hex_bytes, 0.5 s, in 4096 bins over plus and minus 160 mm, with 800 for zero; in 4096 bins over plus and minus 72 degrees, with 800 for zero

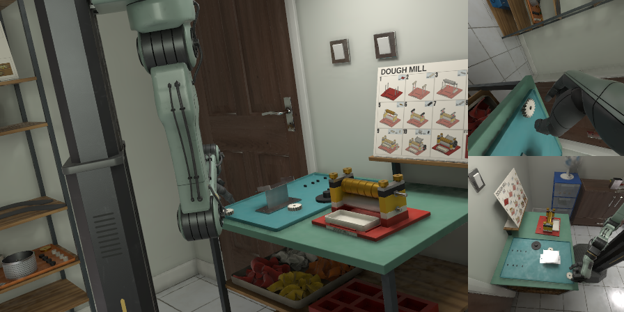R -114 477 1678, 46 78 41, -65 -2 76, 32, tips 19 21 149, 20 91 150, 8 53 89, -13 48 80. Base. Camera 1300, -3 20 98, 99 16 0

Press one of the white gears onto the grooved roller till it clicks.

8EE7F39447FB80E804B8E800800800800800800800800800800800800800800800
